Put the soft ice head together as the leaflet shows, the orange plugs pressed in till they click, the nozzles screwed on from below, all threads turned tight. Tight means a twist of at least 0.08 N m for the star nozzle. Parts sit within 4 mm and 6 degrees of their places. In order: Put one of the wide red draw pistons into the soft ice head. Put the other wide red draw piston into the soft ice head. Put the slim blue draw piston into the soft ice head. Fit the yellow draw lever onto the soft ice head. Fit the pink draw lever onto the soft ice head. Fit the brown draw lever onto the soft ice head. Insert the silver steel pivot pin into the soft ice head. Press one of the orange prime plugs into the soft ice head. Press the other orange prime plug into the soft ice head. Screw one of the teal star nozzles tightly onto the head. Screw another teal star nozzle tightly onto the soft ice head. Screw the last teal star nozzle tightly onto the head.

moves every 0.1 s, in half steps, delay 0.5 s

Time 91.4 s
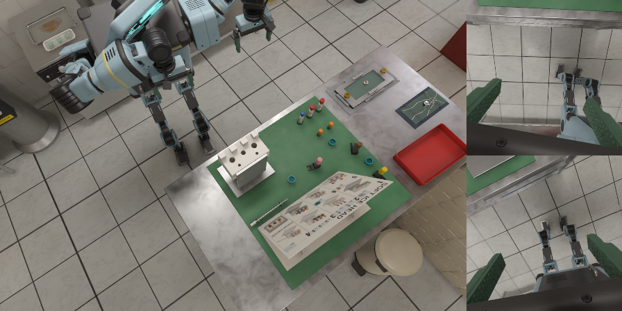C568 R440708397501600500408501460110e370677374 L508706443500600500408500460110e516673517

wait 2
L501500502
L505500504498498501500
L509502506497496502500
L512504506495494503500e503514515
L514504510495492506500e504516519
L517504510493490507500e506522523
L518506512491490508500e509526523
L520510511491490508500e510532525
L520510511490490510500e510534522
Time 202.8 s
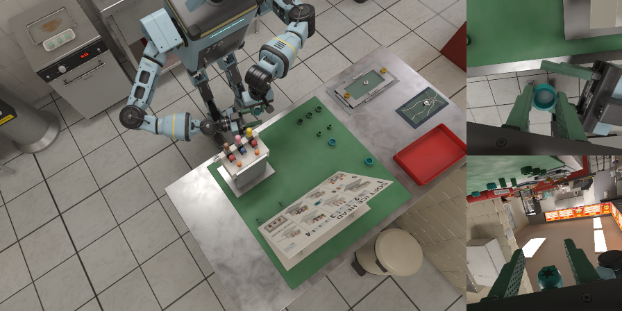C568 R515761401597500525475500597053e386752395 L512753400500600500403500475030e554702464

L499530502
L500538503
L502534501
L500520500
Le500494503
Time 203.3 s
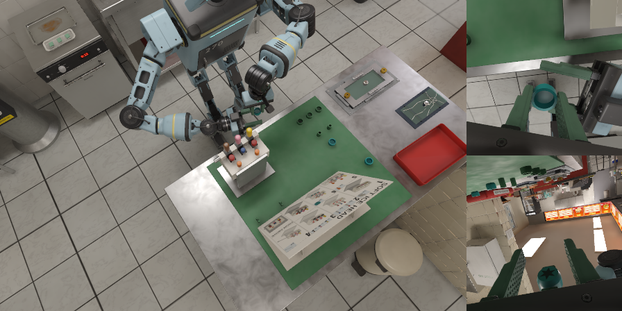C568 R515761401597500525475500597053e386752395 L512753400500600500403500475030e554703464

hold
L500500500
hold
R500500500500500500460
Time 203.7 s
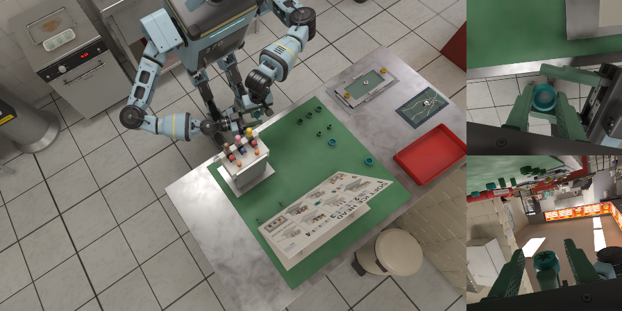C568 R515761401597500525475500597053e386752395 L512760400500600500403500474030e555707464

R500500500500500500460
R500500500500500500460
R500500500500500500464
hold
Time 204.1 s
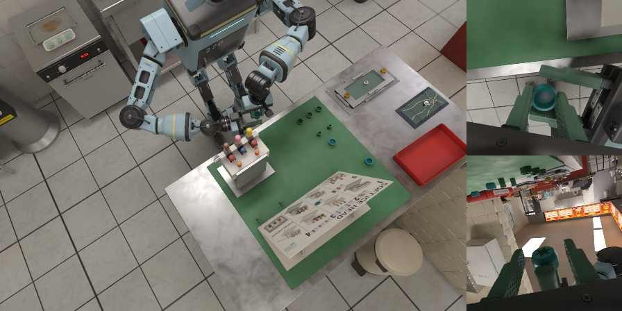C568 R515761401597500525475500597053e386752395 L512761400500600500403500474030e555706464

hold
hold
hold
R500500500 L500500500498500499515
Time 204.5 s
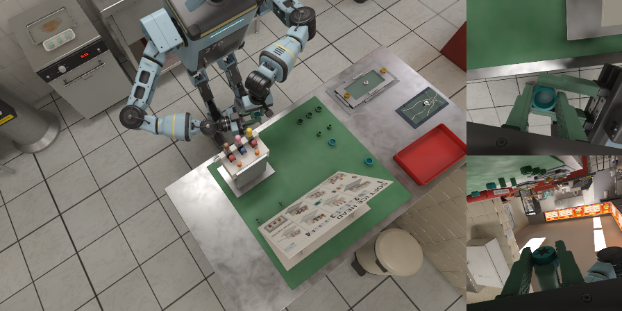C568 R515761401597500525475500597031e386752395 L512761400500600500403500474030e555706464

hold
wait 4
L500478500
L500454500
L502444501
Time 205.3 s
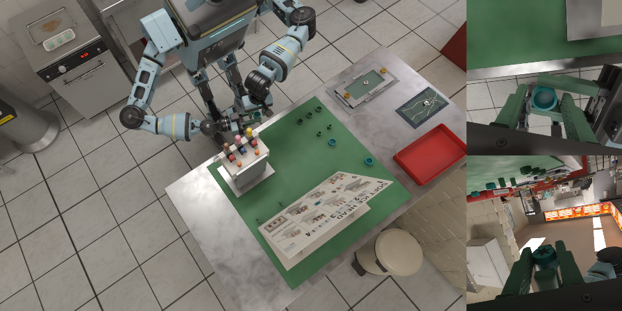C568 R515761401597500525475500597031e386752395 L512761400500600500403500474045e555705464

R498504499497502503500 L505448504
R499526492492512516500 L520460514
R498548483486522530500 L533474522
R496562473485532537500 L547482531
R490574458484548541500 L562488541502500501500e561488540
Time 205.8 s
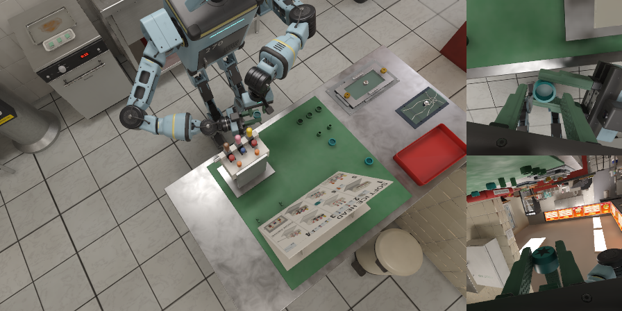C568 R515761401597500525475500597031e386752395 L512753401500600500403500475045e554702465

R480576442485562540500 L573494550e570490550
R473558429487572528500 L579498555e574494555
R471530419488578511500 L576498552
R472498415493580489500 L564498542
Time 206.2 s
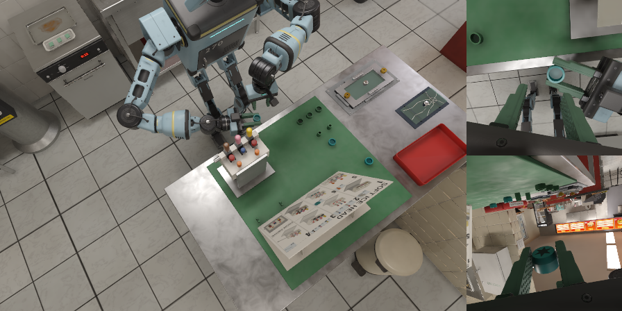C568 R514768398598515513486504599031e385747394 L517747404500600499403500475045e558699467

R469474412492580472500e537552502 L546496530
R463466410485578464500e543552504 L523500516
R457464410482574462500e547552505
R456466418480566465500e547546505
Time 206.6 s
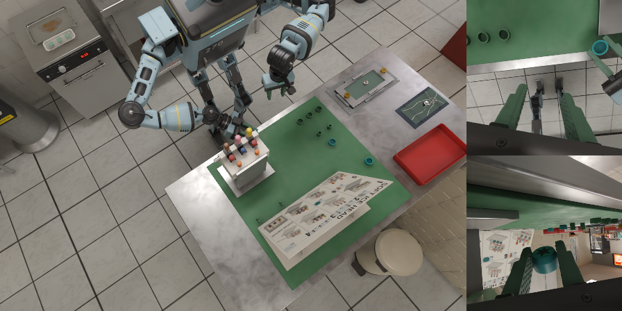C568 R509782383584536460537516592031e391740390 L534745416500600500403500474045e576698481

R464476427480552471500e543536504
R487486440487530484500
R506496455
R506500477500502500500
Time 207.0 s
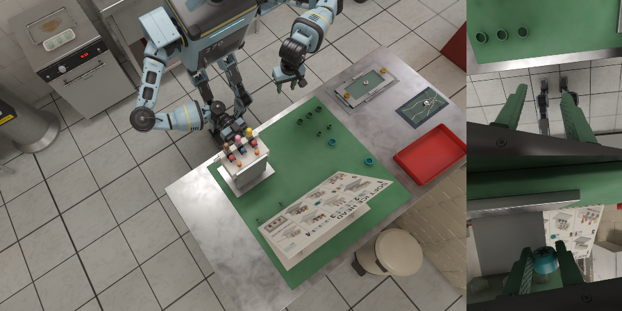C568 R501775364555514417583508556031e399750390 L541745420500600500403500475045e581698486

hold
hold
hold
R501496498
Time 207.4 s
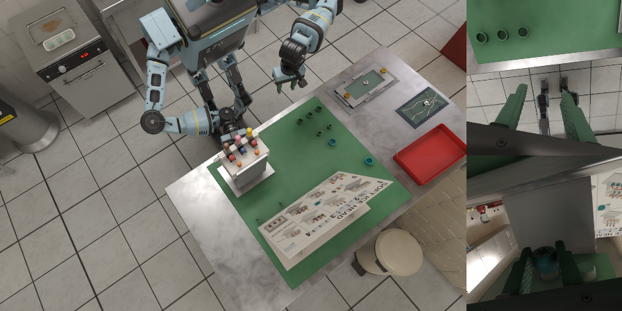C568 R498772351534500406594501534031e406754391 L541745420500600500403500475045e581698486

R501492498501500498500
R503488497
R503488497
R500490497
R500490497
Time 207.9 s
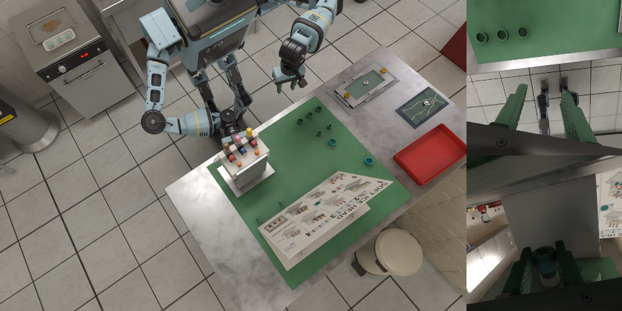C568 R498772350534500406594501534031e406754390 L541745420500600500403500475045e581698486

R501488498
R500488500
R500488500
R500490500
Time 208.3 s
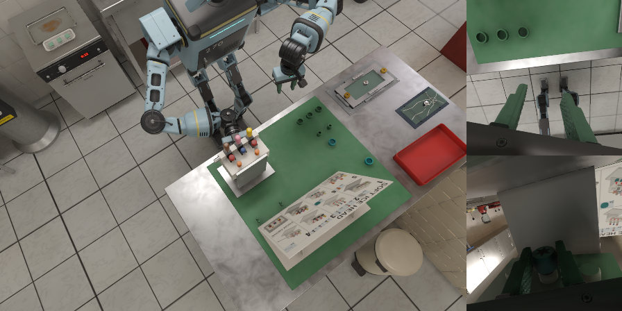C568 R498769350534500406594500534031e406753390 L541745420500600500403500475045e581698486

R500494500
hold
hold
R502498501
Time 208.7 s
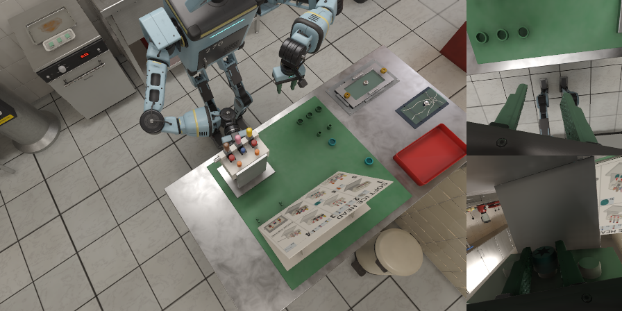C568 R498767350534500406594500534031e406752390 L541745420500600500403500475045e581698486

R502496501500498500500
R502494501500484500500
R504494501501470498500
R504494501500464497500
R504496501498466499500
R503502503498478499500
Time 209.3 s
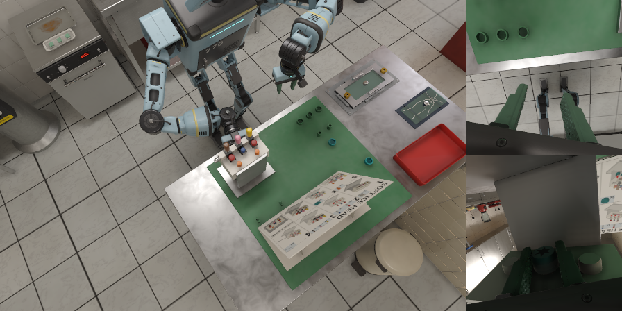C568 R498766349533500406594500533031e405752390 L541745420500600500403500475045e581698486

R502506501
R502508501
hold
hold
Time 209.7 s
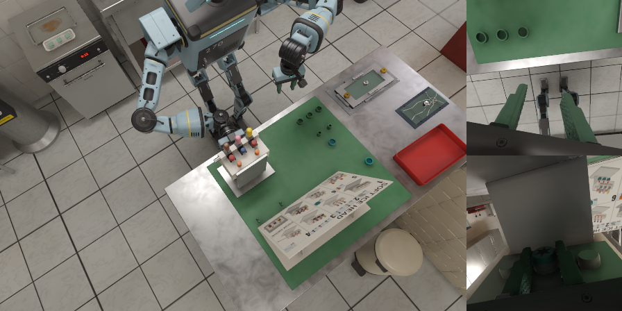C568 R499766350550501413587500550031e397749390 L540745420500600500403500475045e581698486

R500500500500500500500
hold
hold
hold
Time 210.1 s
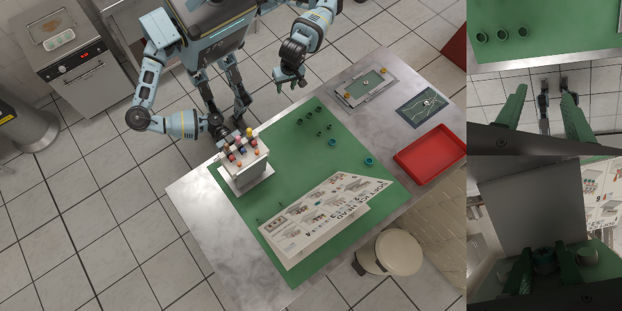C568 R499766350558499419581500558031e393747391 L540745420500600500403500475045e581698486

R500500500500500500510
R500500500500500500505
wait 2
R500500503
R502498510502502501500
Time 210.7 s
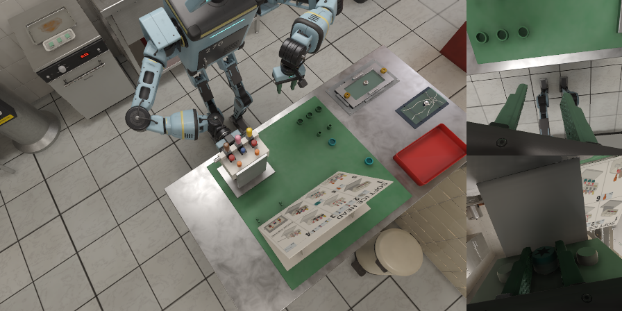C568 R499766350558499419581500558031e393747391 L541745420500600500403500475045e581698486

R504496511502504501500
R511496496
R520496485500500500500
R522496479
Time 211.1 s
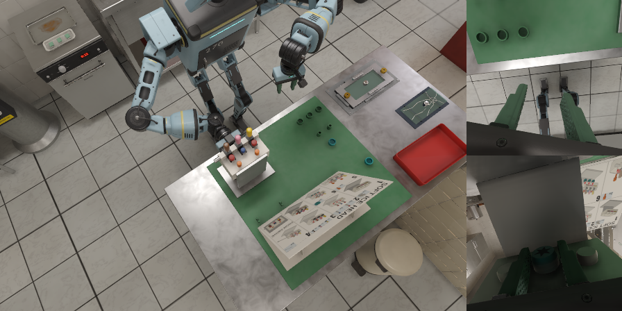C568 R499766350558499419581500558036e393747391 L541745420500600500403500475045e581698486

R517498480
R502498481
R488498490
R478498505
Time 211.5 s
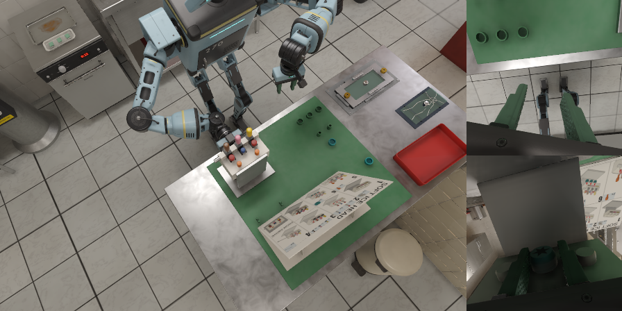C568 R500766349556500417583500556037e395748390 L540745420500600500403500475045e580698486

R476500519
R474500525
R481500523
R498502519
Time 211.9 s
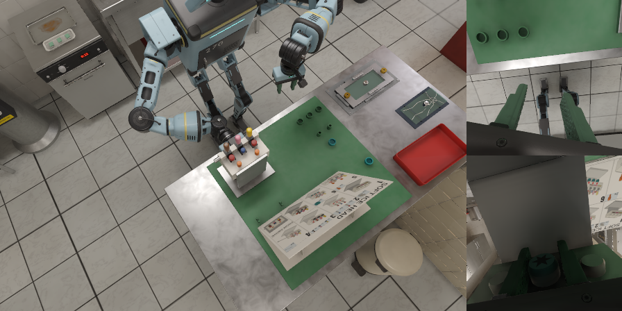C568 R501765346557500418582500557036e395747390 L541745420500600500403500475045e581698486

R514502509
R521500494
R522500479e522494492
R525500476
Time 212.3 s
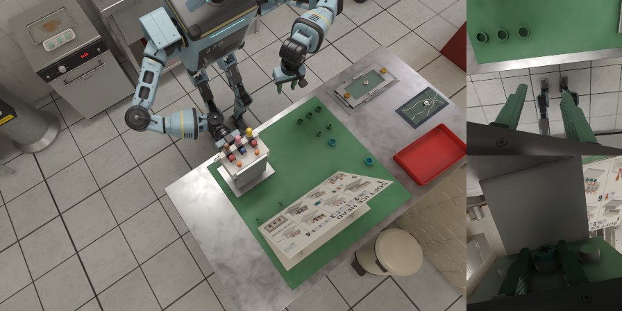C568 R498765351557500418582500557036e392748391 L541745420500600500403500475045e581698486

R519500477
R502500481
R488502490
R478500505
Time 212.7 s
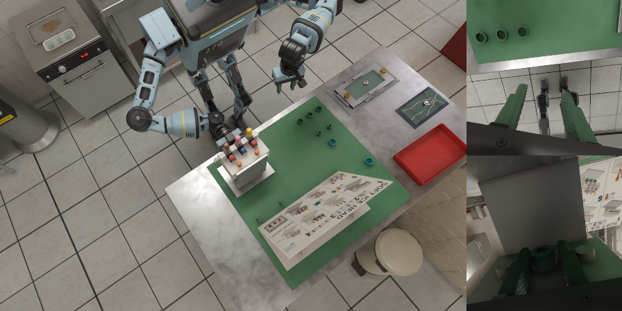C568 R500765349556500417583500556036e395748391 L540745420500600500403500475045e580698486

R476500519
R474500525
R481502523
R498502519
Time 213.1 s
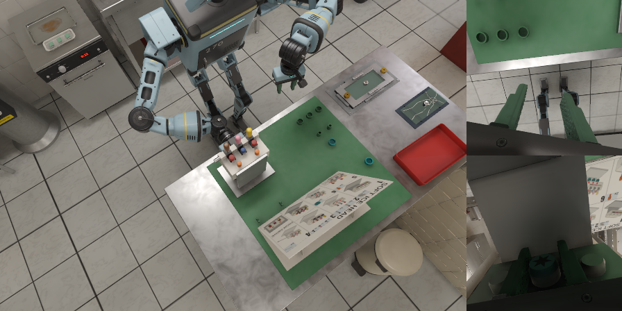C568 R501765346557500418582500557036e395747390 L541745420500600500403500475045e581698486

R514502509
R521500494
R522500479
R525500476
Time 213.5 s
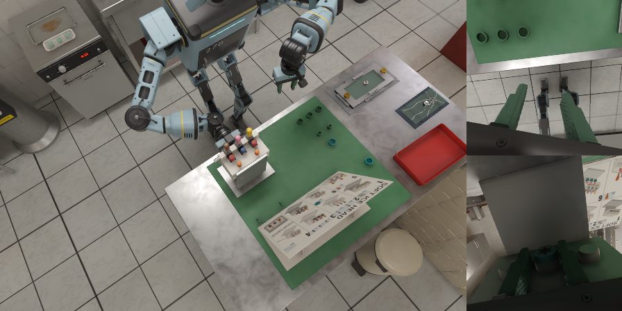C568 R498765351557500418582500557036e392747391 L541745420500600500403500475045e581698486

R519500477
R501502480
R486502489
R478500505
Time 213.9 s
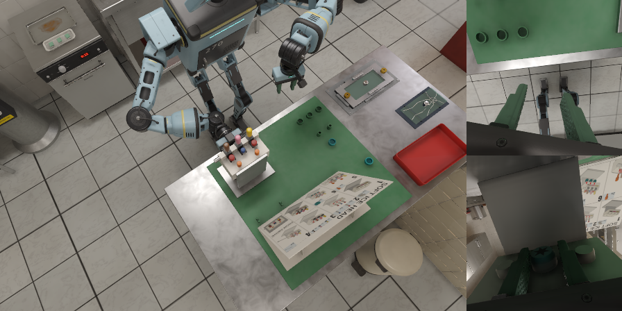C568 R500765349556500417583500556037e395748391 L540745420500600500403500475045e580698486

R476498519e479492503
R472498524e479492503
R479498519500506500500
R495500506500514500500
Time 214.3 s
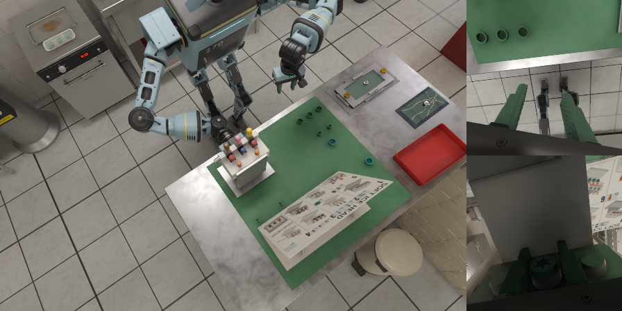C568 R501766346557500418582500557036e396748390 L541745420500600500403500475045e580698486

R505500497500518500490
R507500495
hold
hold
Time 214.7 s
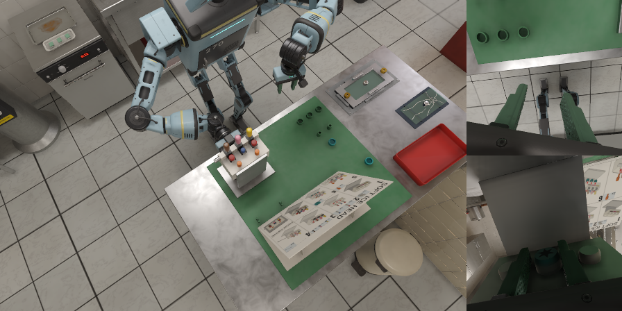C568 R498765350556500417583500556037e393747391 L541745420500600500403500475045e581698486

R502500494500496500493
R504500495500480500504
R505500497500468500500
R504500498500464500500
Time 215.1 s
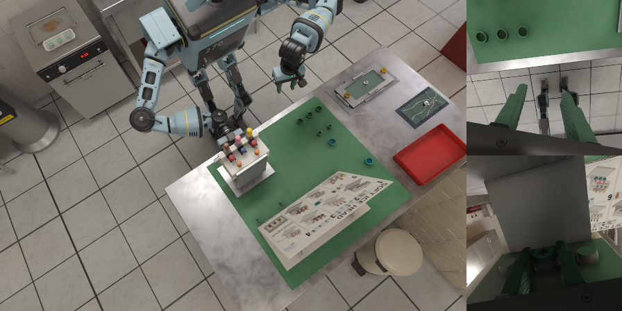C568 R498765350549500413587500549032e397749390 L540745420500600500403500475045e580698486

R503500500500468500500
R502500501500472500500
R502500501500478500500
hold
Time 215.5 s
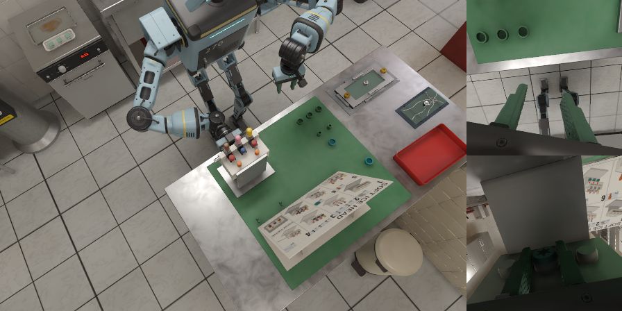C568 R499765350557500418582500557032e394748391 L540745420500600500403500475045e580698486

R500500500500494500500
hold
hold
R500500500500498500510
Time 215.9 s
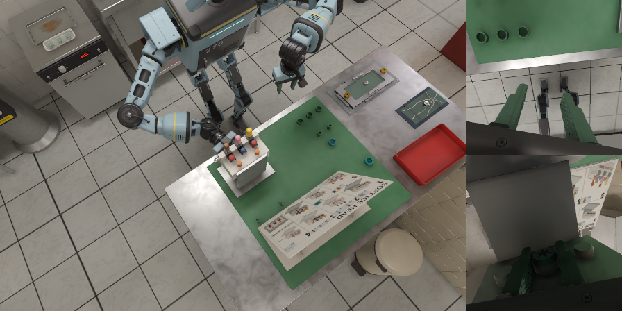C568 R500765350574500433567500574031e385744393 L541745420500600500403500475045e581698486

R500500500500498500506
hold
hold
hold
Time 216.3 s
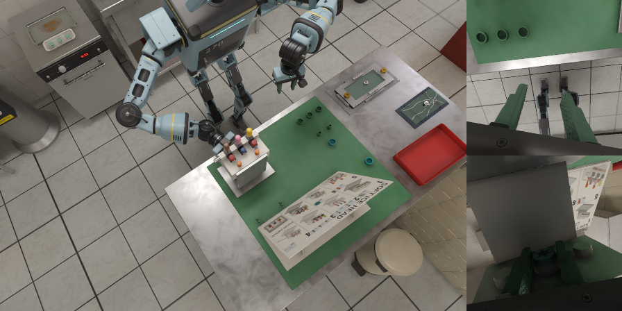C568 R500765350576500435565500576031e385744393 L541745420500600500403500475045e581698486

R500500500
hold
hold
R480500518 L526518485494500498507
R459500534500502500500 L551536467488498495500
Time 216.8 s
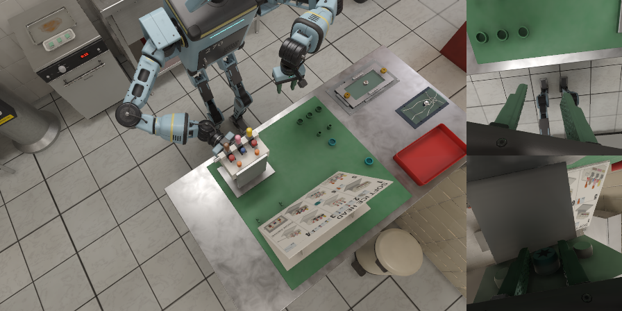C568 R500765350576500435565500576037e384744393 L541745420500600500403500475045e581698486

R449502541500504500500e456486518 L568548455484494494500
R443506538501508498500 L576552451479494493500
R424518526501524498500 L580556450476492491500
R404528509500540500500 L580558450472492490500e522530518
R397510480499550502500 L579554448470492489500e519528515
R399488450500556500500 L579552448470492489500e515534510
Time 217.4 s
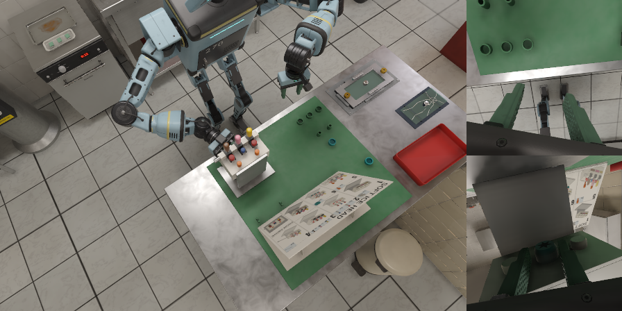C568 R493766356575500434566500575037e378743396 L549751414503600493404501473052e583702487

R413470423500556500500 L580556447472492490500e512540507
R433462408500548500500 L580554447474492491500e509540508
R460468413500530500500 L578556450475494492500e506544502
R482474428500514500500 L571556452478494492500e499544494
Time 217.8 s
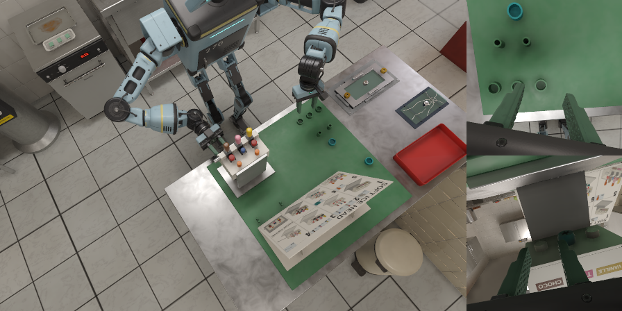C568 R474769358556500417583500556037e371743400 L567763403510596475406501467052e587709490

R493486458 L550552458485496493500e490536484
R499496486 L527544468493498496500
L511526480496500499500
hold
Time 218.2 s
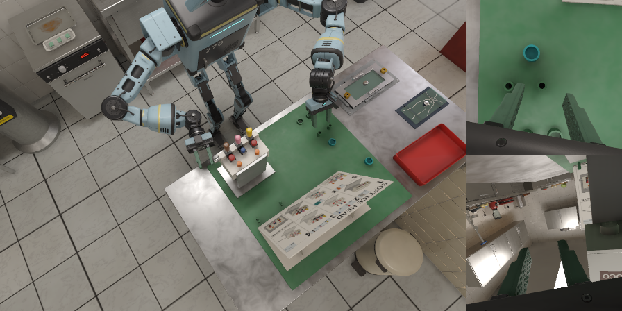C568 R459762341527500404596499527037e371740399 L584775392518589458408501461052e589718490

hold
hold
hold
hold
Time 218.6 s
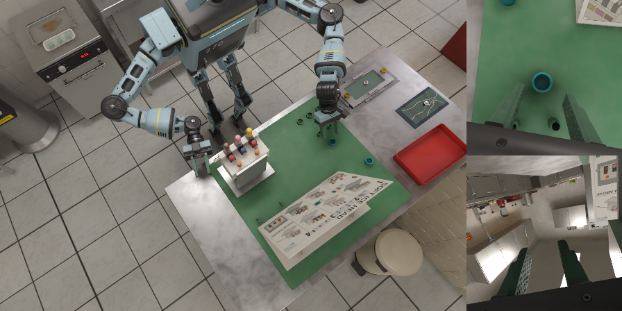C568 R458761335525500403597499525037e371739399 L592784385522585452409501459052e587724487

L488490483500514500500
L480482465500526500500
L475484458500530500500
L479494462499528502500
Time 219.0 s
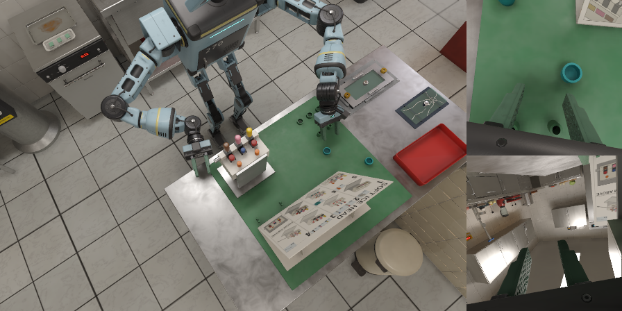C568 R458760336525500403597499525037e371739399 L592784385522585452409500460052e587725487

L489512470499522502500
L498522477500512500500
L500518487
hold
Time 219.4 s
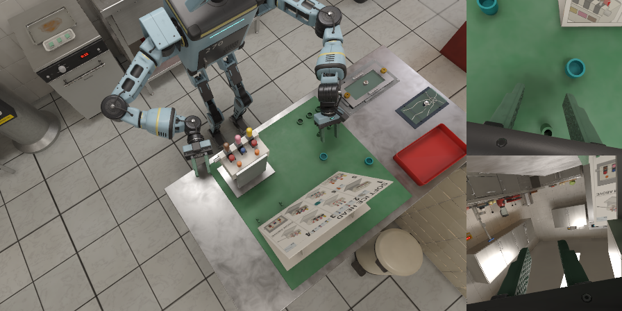C568 R458760336525500403597499525037e371739399 L588782379514585449403501474052e584725484

hold
hold
L486490491487500497500
L471482484473502496500
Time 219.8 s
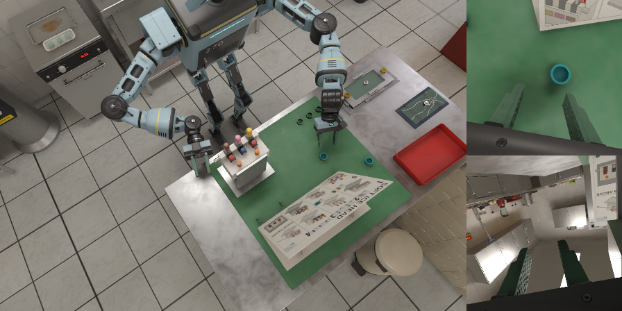C568 R458761336525500403597499525037e371739399 L587785374508585448401500484052e580729480

L474494478474502497500e513500513
L488512477483500499500
L496512483
L499506494
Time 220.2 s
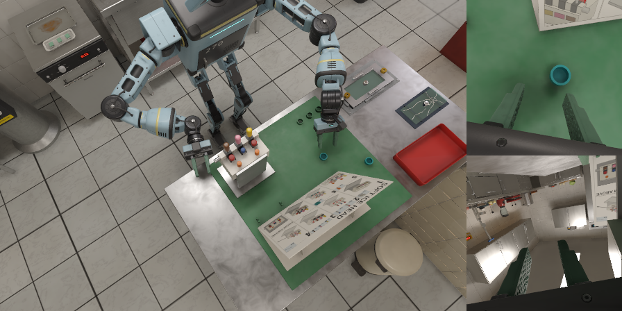C568 R458761336525500403597499525037e371739399 L586784374509583445401500484052e581729481

hold
hold
L502512488
L503526477
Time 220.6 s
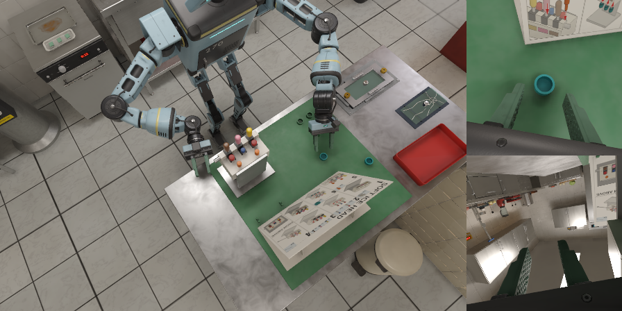C568 R458761336525500403597499525037e371739399 L582784370510574434401500484052e582730482

L503530474
L503526477
L503514487
L501506496
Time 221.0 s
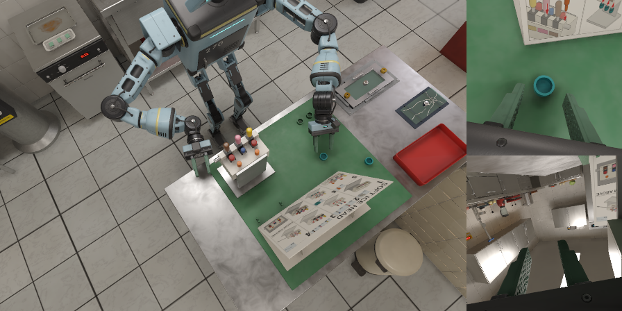C568 R458760336525500403597499525037e371739399 L582785369510574434401500484052e581731481

hold
hold
L500500500500500500460
L500500500500500500460
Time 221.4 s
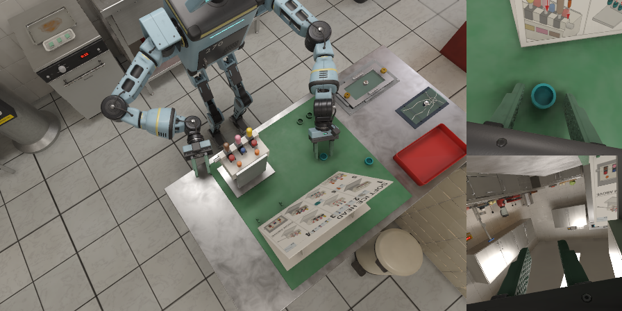C568 R458761336525500403597499525037e371739399 L583791364510575434401500485052e575735476

L502500501500500500460
L502500501500500500469
hold
hold
R505504532500498500515
